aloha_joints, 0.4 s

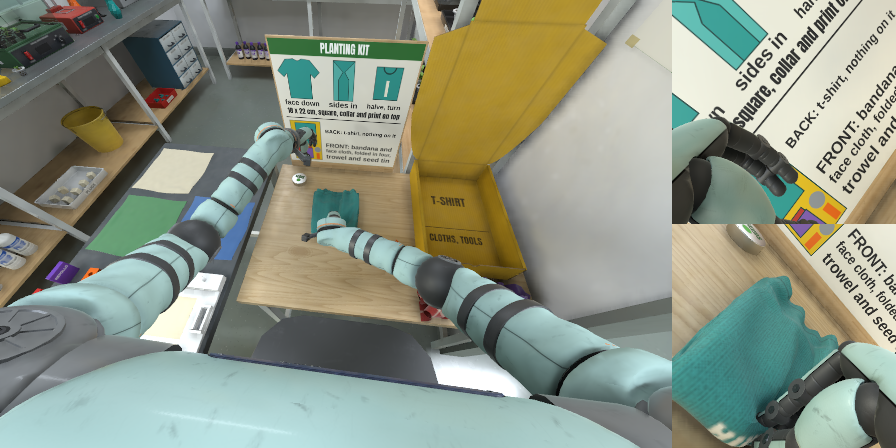R joints 47 -4 -67 48 17 -67 99, 496 70 796, 9 0 -100, 100 0 9, 0, tips 12 26 106, 20 36 103, 4 42 105. L joints 43 20 -19 69 37 -52 24, 668 162 988, 33 -9 -94, -91 24 -34, 30, tips 13 -18 104, 17 -61 105, 3 -61 105. Torso joints 362. Base. Head 7 55. Camera 78 9 1480, 54 7 -84, 12 -99 0
[0.750, 0.354, -0.333, 1.196, 0.653, -0.909, 0.412, 0.38, 0.013, -0.018, 0.104, 0.017, -0.061, 0.105, 0.003, -0.061, 0.105, 0.827, -0.065, -1.177, 0.839, 0.292, -1.163, 1.732, 0.00, 0.012, 0.026, 0.106, 0.020, 0.036, 0.103, 0.004, 0.042, 0.105, 0.362, 0.000, 0.000, 0.000, 0.116, 0.968]

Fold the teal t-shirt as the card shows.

[0.750, 0.354, -0.333, 1.195, 0.653, -0.908, 0.412, 0.38, 0.013, -0.017, 0.104, 0.017, -0.061, 0.105, 0.003, -0.060, 0.105, 0.853, -0.043, -1.213, 0.874, 0.344, -1.190, 1.757, 0.00, 0.014, 0.049, 0.098, 0.016, 0.030, 0.100, 0.004, 0.038, 0.103, 0.362, 0.000, 0.000, 0.000, 0.116, 0.968]
